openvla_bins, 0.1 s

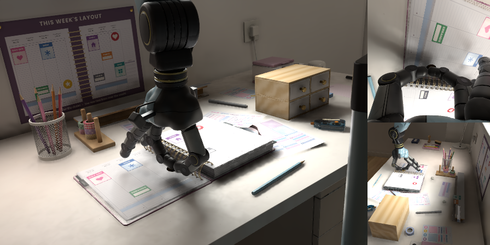R -17 90 712, 3 91 42, -74 -26 62, 0, tips 0 -14 158, 30 118 162, 0 7 160, -30 120 161. Base. Camera 361, -9 -93 -36

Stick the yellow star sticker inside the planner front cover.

127 130 128 127 121 125 0 128 128 128 128 128 128 128 128 128 128 128 128 128 128 128
